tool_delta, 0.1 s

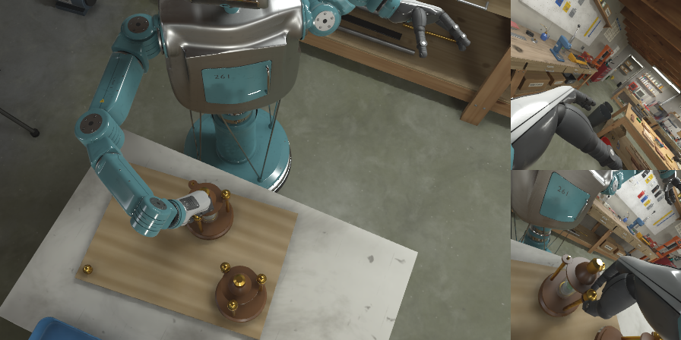R -140 1267 456, 0 100 0, 82 0 57, 12, tips 15 27 125, 15 65 126, 7 44 75. L 410 937 720, 37 15 -92, -89 -23 -40, 96, tips 15 12 123, 21 -106 124, 4 -106 125. Camera 1437, 0 91 42, 100 0 0

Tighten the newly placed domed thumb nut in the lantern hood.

R500500500500500500488t500503500i500495500m500500500 L500500500
